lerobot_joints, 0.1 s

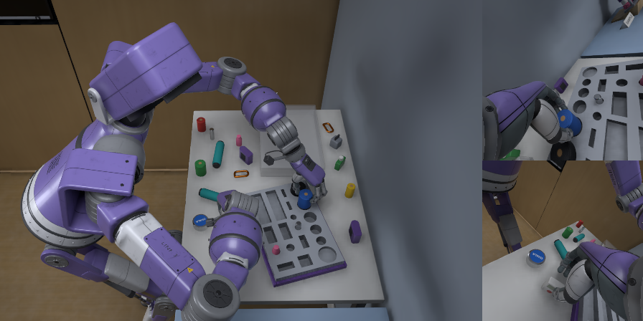R joints 107 49 -102 129 88 -46 -32, 315 -39 66, 0 0 -100, -26 97 0, 30, tips 15 24 124, 24 70 125, 6 69 125, -10 40 66. L joints 96 36 -79 103 49 -61 41, 551 35 81, -2 -1 -100, -87 50 1, 34, tips 15 -22 124, 24 -71 126, 6 -70 125, -10 -42 56. Torso joints 380. Base. Camera 350 -761 1141, 1 66 -75, 100 -1 0
{"right_j1.pos": 107.3, "right_j2.pos": 49.3, "right_j3.pos": -102.0, "right_j4.pos": 128.9, "right_j5.pos": 88.4, "right_j6.pos": -45.5, "right_j7.pos": -31.6, "right_grip.pos": 32, "right_thumb_x.pos": 14.9, "right_thumb_y.pos": 24.1, "right_thumb_z.pos": 124.0, "right_index_x.pos": 23.8, "right_index_y.pos": 69.8, "right_index_z.pos": 125.1, "right_middle_x.pos": 6.3, "right_middle_y.pos": 69.2, "right_middle_z.pos": 125.1, "right_ring_x.pos": -9.9, "right_ring_y.pos": 40.2, "right_ring_z.pos": 66.3, "left_j1.pos": 96.4, "left_j2.pos": 35.9, "left_j3.pos": -78.7, "left_j4.pos": 103.1, "left_j5.pos": 48.8, "left_j6.pos": -61.5, "left_j7.pos": 40.8, "left_grip.pos": 35, "left_thumb_x.pos": 15.1, "left_thumb_y.pos": -21.6, "left_thumb_z.pos": 124.5, "left_index_x.pos": 23.9, "left_index_y.pos": -70.8, "left_index_z.pos": 125.7, "left_middle_x.pos": 6.3, "left_middle_y.pos": -70.1, "left_middle_z.pos": 124.8, "left_ring_x.pos": -9.9, "left_ring_y.pos": -42.5, "left_ring_z.pos": 56.3, "t1.pos": 380.2, "forward.pos": 0.0, "left.pos": 0.0, "turn_left.pos": 0.0}

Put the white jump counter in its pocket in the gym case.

{"right_j1.pos": 106.7, "right_j2.pos": 49.2, "right_j3.pos": -102.2, "right_j4.pos": 128.5, "right_j5.pos": 87.8, "right_j6.pos": -45.1, "right_j7.pos": -31.9, "right_grip.pos": 32, "right_thumb_x.pos": 15.0, "right_thumb_y.pos": 24.0, "right_thumb_z.pos": 123.8, "right_index_x.pos": 23.7, "right_index_y.pos": 70.3, "right_index_z.pos": 125.7, "right_middle_x.pos": 6.2, "right_middle_y.pos": 69.0, "right_middle_z.pos": 125.8, "right_ring_x.pos": -9.9, "right_ring_y.pos": 40.2, "right_ring_z.pos": 66.5, "left_j1.pos": 95.8, "left_j2.pos": 35.9, "left_j3.pos": -78.8, "left_j4.pos": 102.7, "left_j5.pos": 48.5, "left_j6.pos": -60.9, "left_j7.pos": 40.8, "left_grip.pos": 20, "left_thumb_x.pos": 16.1, "left_thumb_y.pos": -33.0, "left_thumb_z.pos": 122.4, "left_index_x.pos": 23.1, "left_index_y.pos": -63.8, "left_index_z.pos": 124.4, "left_middle_x.pos": 6.3, "left_middle_y.pos": -65.7, "left_middle_z.pos": 123.3, "left_ring_x.pos": -9.9, "left_ring_y.pos": -42.5, "left_ring_z.pos": 56.2, "t1.pos": 380.2, "forward.pos": -0.1, "left.pos": 0.1, "turn_left.pos": 0.0}
